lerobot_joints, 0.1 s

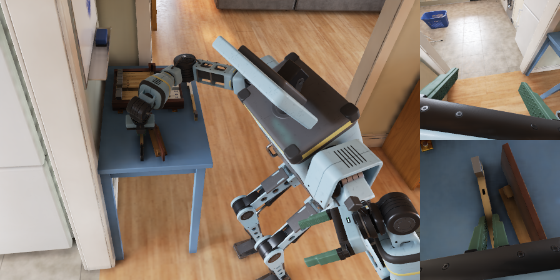R joints 109 59 -82 99 -110 104 144, 507 -425 28, -11 -35 -93, -96 28 0, 11. L joints 31 68 70 134 -74 98 -2, 346 412 352, 76 -31 -57, -51 -83 -23, 110. Torso joints 298. Base. Camera 802 710 1095, -35 -64 -68, -91 42 8
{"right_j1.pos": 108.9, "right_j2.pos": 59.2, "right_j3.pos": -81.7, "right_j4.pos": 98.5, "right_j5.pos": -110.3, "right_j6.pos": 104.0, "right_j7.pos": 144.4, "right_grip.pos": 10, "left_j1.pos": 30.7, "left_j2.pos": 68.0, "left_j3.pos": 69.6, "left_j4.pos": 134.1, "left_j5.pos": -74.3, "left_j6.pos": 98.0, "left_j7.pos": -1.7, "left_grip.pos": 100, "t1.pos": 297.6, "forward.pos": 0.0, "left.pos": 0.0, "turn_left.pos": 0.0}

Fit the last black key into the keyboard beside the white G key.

{"right_j1.pos": 111.3, "right_j2.pos": 59.7, "right_j3.pos": -80.1, "right_j4.pos": 99.4, "right_j5.pos": -108.7, "right_j6.pos": 107.4, "right_j7.pos": 143.8, "right_grip.pos": 0, "left_j1.pos": 30.7, "left_j2.pos": 68.0, "left_j3.pos": 69.7, "left_j4.pos": 134.1, "left_j5.pos": -74.3, "left_j6.pos": 98.0, "left_j7.pos": -1.8, "left_grip.pos": 100, "t1.pos": 297.6, "forward.pos": -0.1, "left.pos": -0.1, "turn_left.pos": 0.0}
